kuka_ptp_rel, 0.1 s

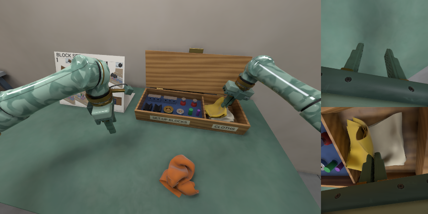R joints 81 44 -63 66 120 -110 65, 602 -327 946, 5 23 -97, -17 -96 -23, 3. L joints 84 42 -68 116 135 -134 45, 439 179 994, 0 1 -100, -97 -24 0, 43. Torso joints 301. Base. Head 0 43. Camera 164 0 1342, 73 0 -68, 0 -100 0

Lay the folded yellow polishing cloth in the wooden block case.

R: PTP_REL {A1 -0.77, A2 0.68, A3 0.42, A4 0.28, A5 -0.23, A6 0.81, A7 -1.05}
R: GRIP(1.3)
